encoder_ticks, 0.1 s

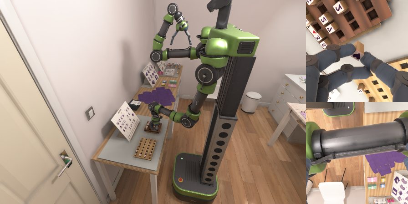R joints -2 78 129 -1 113 1, 266 -213 1587, 0 0 -100, 100 0 0, 126, tips 0 -75 146, 12 74 147, -12 74 147. L joints -29 6 83 -11 -113 -10, 458 48 887, 28 -6 -96, -74 62 -25, 0, tips 0 13 145, 12 -11 145, -12 11 129. Torso joints 790. Base. Camera 211 986 1831, 20 -81 -56, -98 -22 -3
2028,2932,3519,2034,3334,2058,126,0,-75,146,12,74,147,-12,74,147,1718,2116,2995,1919,765,1940,0,0,13,145,12,-11,145,-12,11,129,790,0,0,2048

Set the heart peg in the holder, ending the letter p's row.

2028,2932,3519,2034,3334,2058,126,0,-75,146,12,74,147,-12,74,147,1674,2160,2929,1829,776,1763,0,0,6,143,12,-4,142,-12,12,128,790,0,0,2048
